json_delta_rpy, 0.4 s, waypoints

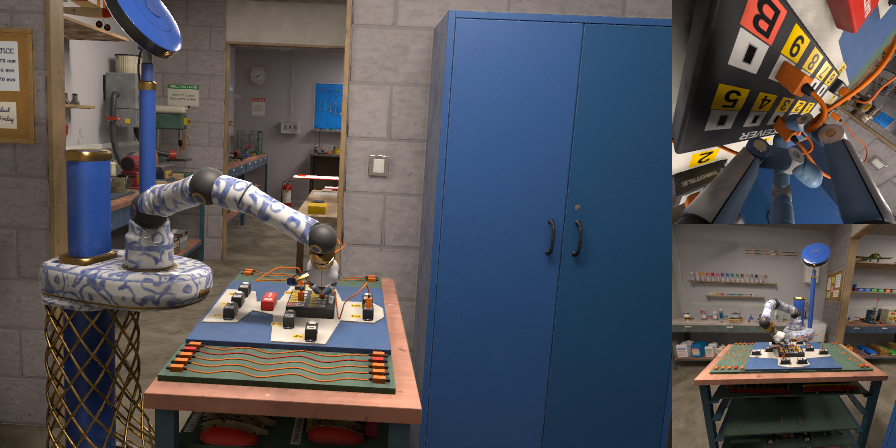R 593 58 88, -23 66 -71, -25 67 70, 21, tips 0 28 100, 14 3 148, -13 3 147. Base. Camera 1235 -1592 555, -34 93 -15, 93 35 4

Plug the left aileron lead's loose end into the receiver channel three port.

{"arm": {"position": {"x": 0.6, "y": -1.4, "z": -17.2}, "rotation": {"roll": -0.1, "pitch": 0.0, "yaw": 0.0}, "grip": 0.05, "thumb": {"thumb_x": 0.0, "thumb_y": -0.1, "thumb_z": 0.1}, "index": {"index_x": -14.9, "index_y": -3.2, "index_z": -6.4}, "middle": {"middle_x": 14.6, "middle_y": -3.3, "middle_z": -6.7}}, "base": {"forward": 0.0, "left": -0.1, "turn_left": 0.0}}
